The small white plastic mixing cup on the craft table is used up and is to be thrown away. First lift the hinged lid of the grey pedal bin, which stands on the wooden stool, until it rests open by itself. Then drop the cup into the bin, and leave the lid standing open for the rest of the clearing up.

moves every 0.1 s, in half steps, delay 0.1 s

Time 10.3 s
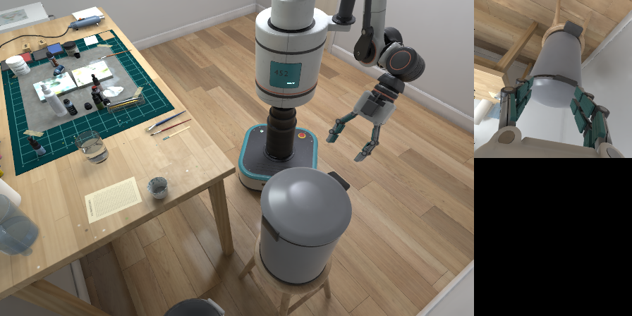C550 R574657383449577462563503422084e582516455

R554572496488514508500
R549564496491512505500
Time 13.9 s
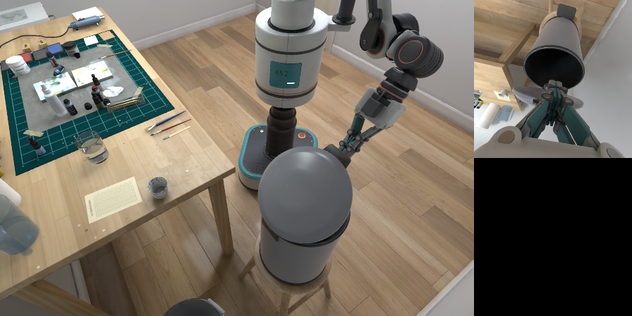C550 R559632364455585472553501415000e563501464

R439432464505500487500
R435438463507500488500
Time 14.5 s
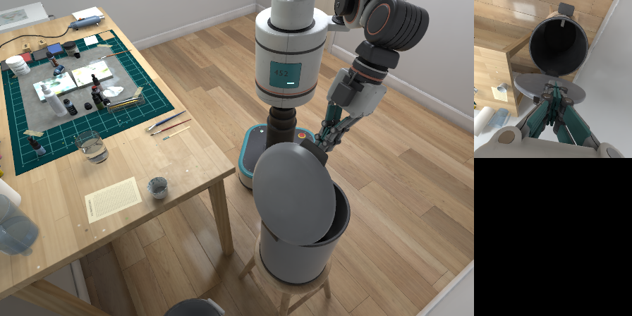C550 R538612350469593481553501415000e549498465

R428472460505500487500
R436480465505500489500
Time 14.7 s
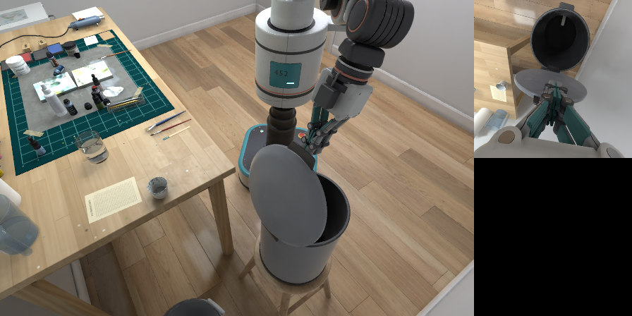C550 R529609344474595484553501415000e545500463

R449488472506500492500
R460492477502500494500
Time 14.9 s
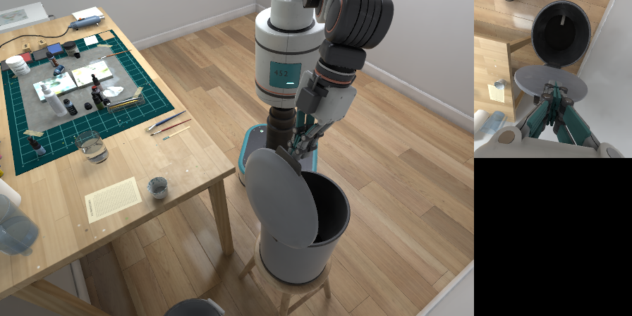C550 R523607340478597487553500415000e542502460

R468494483502500496500
R475496488502500496500
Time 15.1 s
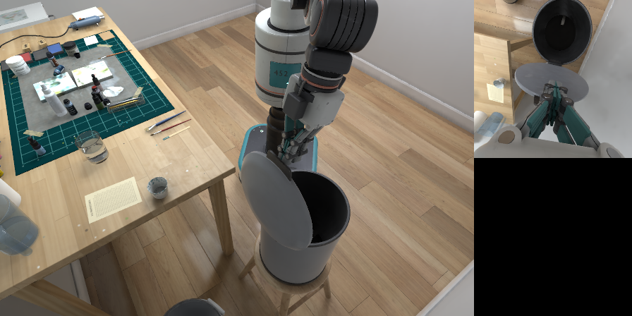C550 R519607338480597488553500415000e540504458

R479496489502500496500
R483496493
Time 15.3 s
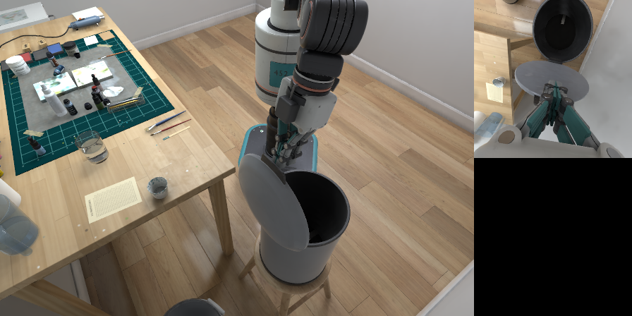C550 R517607336482598489553500415000e539505456

R490498498
hold
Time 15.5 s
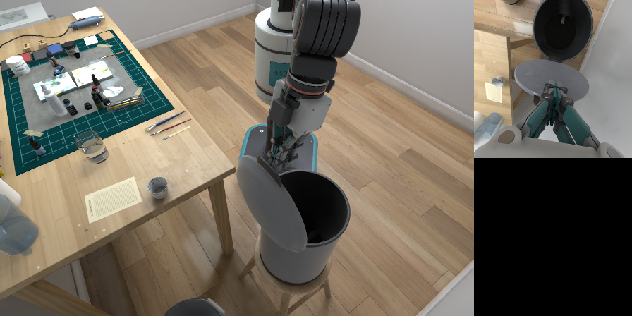C550 R515607335482598489553500415000e538506456

hold
hold
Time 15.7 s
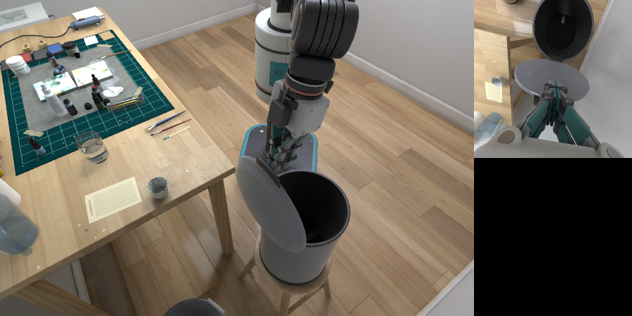C550 R515607335482598489553500415000e538506456

hold
hold
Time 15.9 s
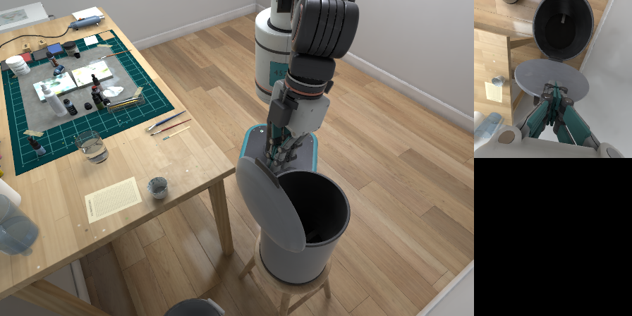C550 R515607335482598489553500415000e538506456

hold
hold
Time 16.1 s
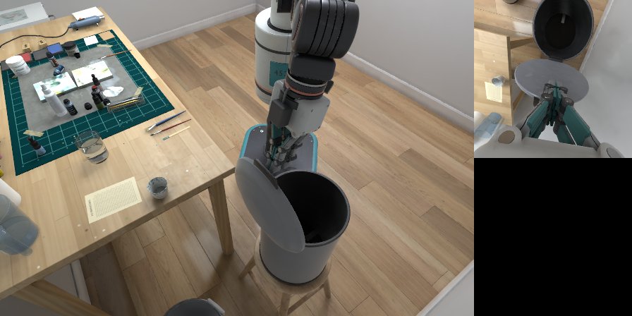C550 R515607335482598489553500415000e538506456

R511496515
R525494530
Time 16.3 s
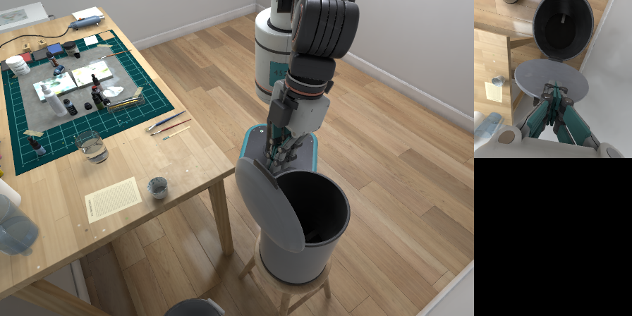C550 R516607336482598489553500415000e539505457

R529490546501500498500
R523488559502500496500
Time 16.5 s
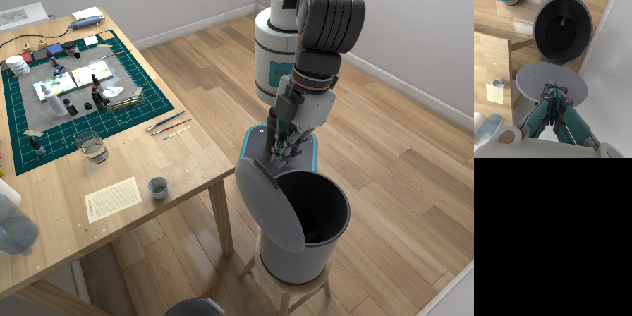C550 R519606341483598489553500415000e540502460

R501486567502500494500
R476486570504500495500
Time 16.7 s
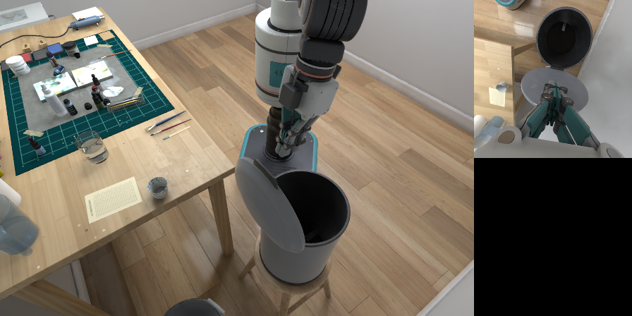C550 R520605348484598490553500415000e540498465

R447488571505500493500
R425490567506500492540
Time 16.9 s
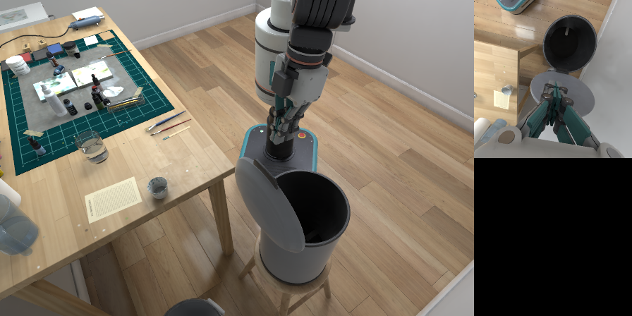C550 R515604356486599491553500415000e538494470

R411496559506498492540
R405504547506500492540
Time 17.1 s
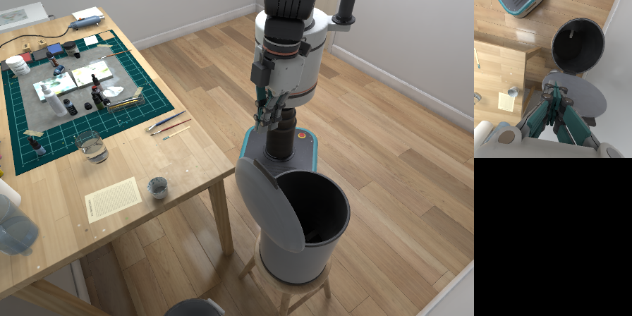C550 R505604362490599493554500416000e535493474

R401516535506500492540
R401524526505500493540
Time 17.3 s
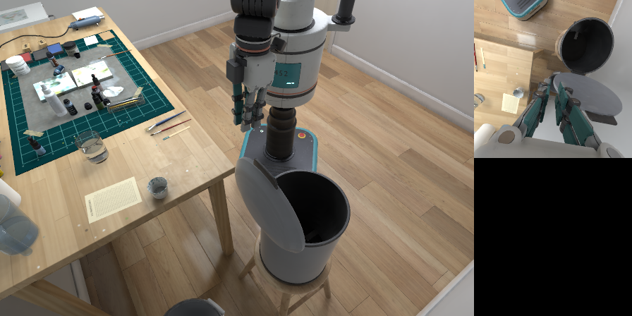C550 R494606366493600495554499416038e530494473

R402534518504500495540
R405542511504500495537
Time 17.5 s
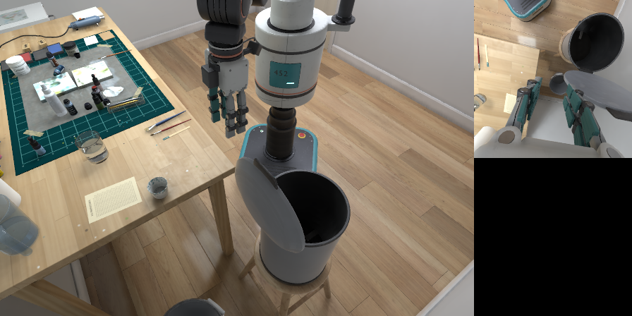C550 R483610368496600497554499416072e525496471

R409550506504500495500
R412554503504500495500
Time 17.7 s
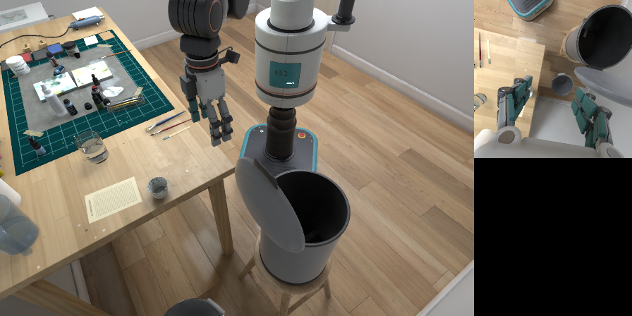C550 R473615368498600498554500416090e519501467

R416558500
R419562497501500498500
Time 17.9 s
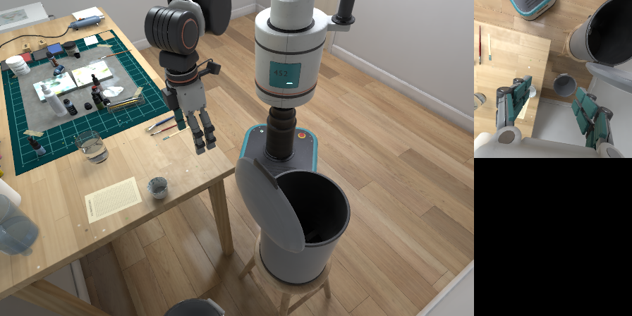C550 R463622368500600499554500416090e513506463

R421564498
R422566500
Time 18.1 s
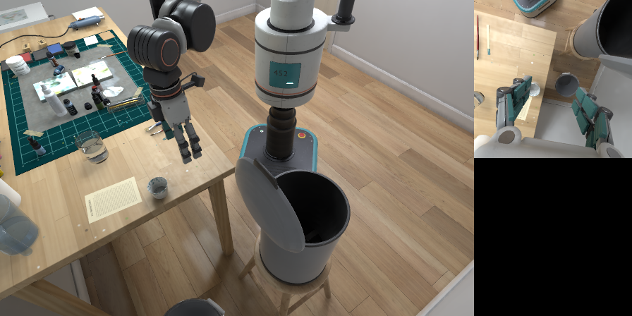C550 R454630368501600500554499416090e507513459

R423568503502500501500
R426568506
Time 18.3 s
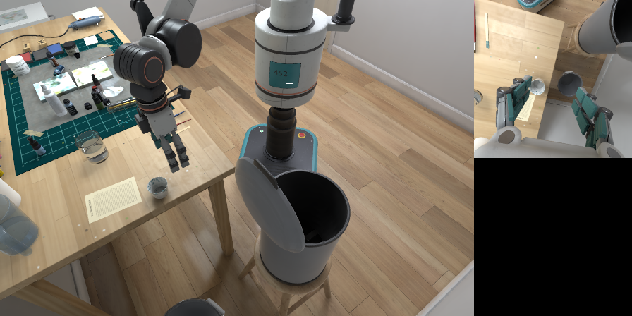C550 R445638368501600500554500416090e501520456

R436562508
R445552512
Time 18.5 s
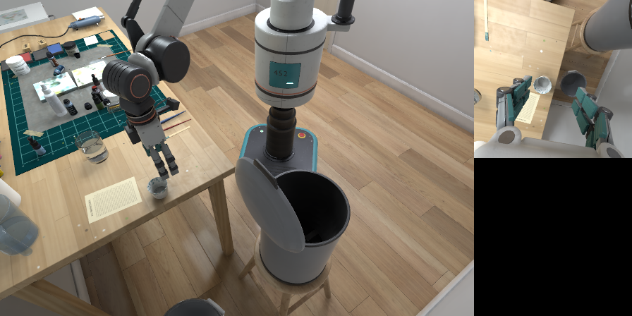C550 R437646368501600501554500416090e496526454

R461538510
R475524509
